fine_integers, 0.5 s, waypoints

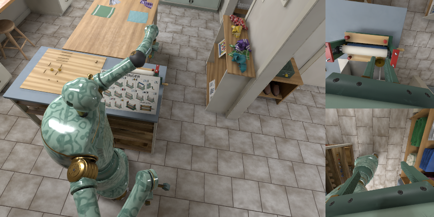R 341 -332 273, 0 0 -100, 0 -100 0, 110. L 437 592 274, -1 0 -100, 93 -37 -1, 24. Base. Camera 320 -474 1219, 14 53 -84, 99 -12 9
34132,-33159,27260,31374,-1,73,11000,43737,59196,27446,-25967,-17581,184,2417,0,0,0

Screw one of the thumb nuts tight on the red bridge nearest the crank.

34138,-33145,27221,31424,-2,-31,11000,49901,57281,23157,-24821,-19266,67,91,0,-6,-7
